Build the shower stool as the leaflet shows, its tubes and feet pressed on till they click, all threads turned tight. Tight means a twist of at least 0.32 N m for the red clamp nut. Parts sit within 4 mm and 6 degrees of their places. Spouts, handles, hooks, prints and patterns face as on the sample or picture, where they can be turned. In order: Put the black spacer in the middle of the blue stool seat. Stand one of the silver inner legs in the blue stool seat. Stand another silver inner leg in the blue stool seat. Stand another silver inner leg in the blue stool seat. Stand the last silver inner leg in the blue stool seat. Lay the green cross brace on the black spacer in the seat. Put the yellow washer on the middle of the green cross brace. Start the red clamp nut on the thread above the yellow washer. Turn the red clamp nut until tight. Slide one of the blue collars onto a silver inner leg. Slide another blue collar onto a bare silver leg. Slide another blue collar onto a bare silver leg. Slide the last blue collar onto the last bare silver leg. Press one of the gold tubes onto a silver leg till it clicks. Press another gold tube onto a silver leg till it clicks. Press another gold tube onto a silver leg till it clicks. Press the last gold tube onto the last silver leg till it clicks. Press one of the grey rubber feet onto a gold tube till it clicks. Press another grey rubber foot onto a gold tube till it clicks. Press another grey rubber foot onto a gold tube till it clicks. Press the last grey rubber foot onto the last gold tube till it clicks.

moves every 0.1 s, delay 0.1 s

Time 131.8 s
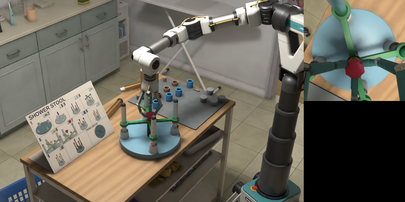C533 R494807698499600500430500571033t500478698i520511698m480512698e550723768

R502501501500567500500
R502501501500567500500
R502500501500567500500
R503500501500567500500
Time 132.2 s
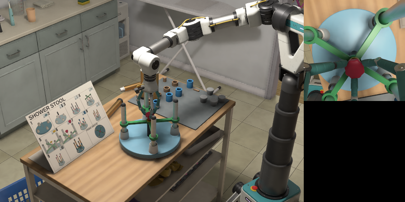C533 R494807698499600500510500599033t500478698i520511698m480512698e550724768

R503501501500567500500
R503501500500567500500
R503501500500567500500
R503501500500567500500
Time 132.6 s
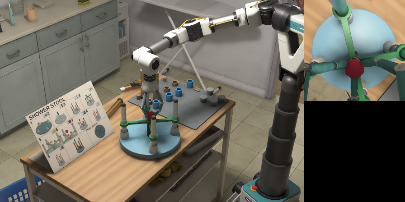C533 R494807698499600500571500570033t500478698i520511698m480512698e550725768

R503501500500567500500
R503501500500568500500
R503501500500568500500
R503501500500567500500
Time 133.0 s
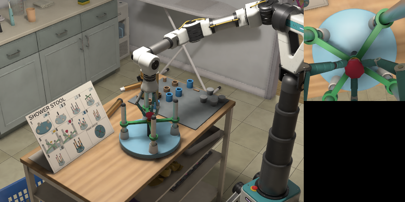C533 R494807699500600500599500489033t500478698i519512698m479512698e551726767

R503501499500567500500
R503501499500567501500
R503501499500567501500
R503501499500567500500
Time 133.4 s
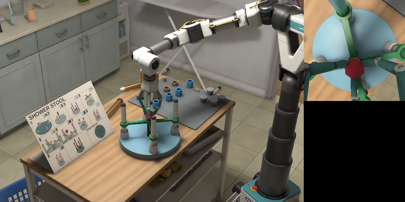C533 R494807699499600500570501429033t500478698i519512698m479512698e551727767

R502501499499567500500
R502501499499567500500
R502501499500567500500t499531489i455477476
R502501499500564500500
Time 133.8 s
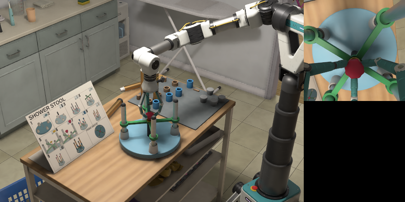C533 R494807699500600500490500400033t500478698i519511698m479512698e552729767

R502501499500546500500
Rt499533488i453476475m547474474
hold
Rt499533488m548474474
